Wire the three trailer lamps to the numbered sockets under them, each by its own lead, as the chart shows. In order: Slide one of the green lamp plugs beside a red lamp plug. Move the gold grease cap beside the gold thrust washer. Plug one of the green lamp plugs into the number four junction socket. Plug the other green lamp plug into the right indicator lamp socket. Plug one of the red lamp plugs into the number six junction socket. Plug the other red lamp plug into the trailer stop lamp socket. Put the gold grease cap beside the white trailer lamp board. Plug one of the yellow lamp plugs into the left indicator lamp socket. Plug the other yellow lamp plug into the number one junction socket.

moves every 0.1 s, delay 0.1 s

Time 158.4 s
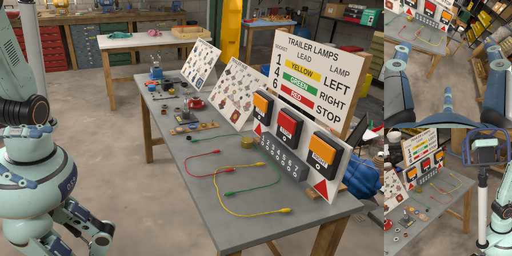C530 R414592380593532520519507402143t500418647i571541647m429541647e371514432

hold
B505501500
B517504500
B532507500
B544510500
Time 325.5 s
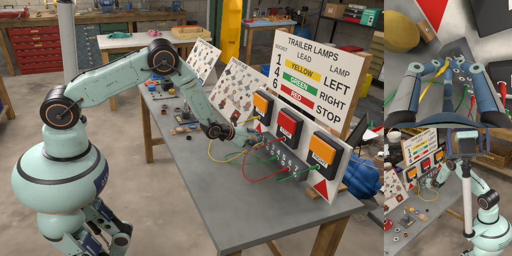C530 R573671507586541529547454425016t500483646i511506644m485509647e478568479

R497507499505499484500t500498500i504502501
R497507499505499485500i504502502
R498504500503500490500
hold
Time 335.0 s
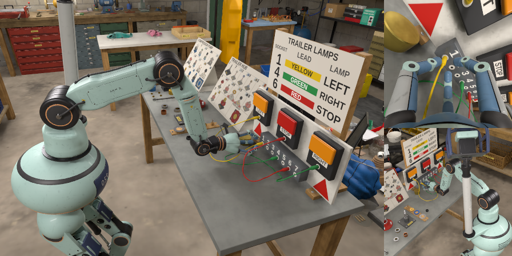C530 R566667505593520532537451422029t500477646i518511646m480512646e478568477

R465460488495500515500i501500500
R463458487495500516500
R463459487495500516500
R465461487495500515500
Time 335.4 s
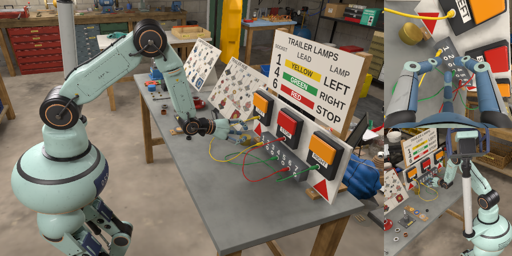C530 R550650499586541530548454425030t500477647i519511647m480512646e460540472

R471466490495500514500
R477473492496500513500
R485482495497500509500
R491488496498500506500
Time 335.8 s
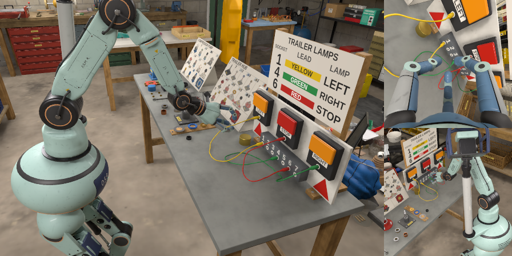C530 R538637495577558527556459428030t500477647i520511647m480512646e443525469

hold
hold
hold
hold
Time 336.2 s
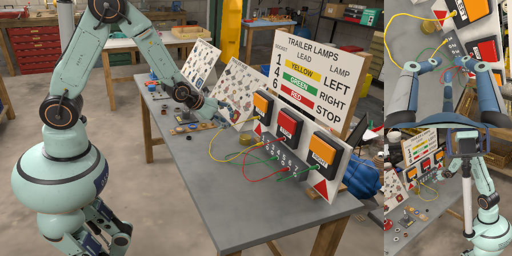C530 R537635494575561526557460428030t500477647i520511647m480512646e441524468

hold
hold
hold
hold
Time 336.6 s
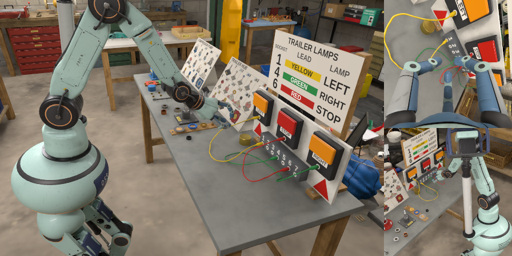C530 R537635494575561526557460428030t500477647i520511647m480512646e441524468

hold
hold
hold
hold
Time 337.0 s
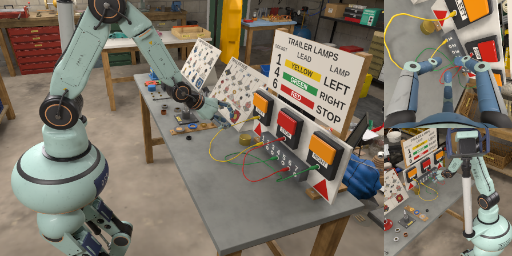C530 R537635494575561526557460428030t500477647i520511647m480512646e441524468

done
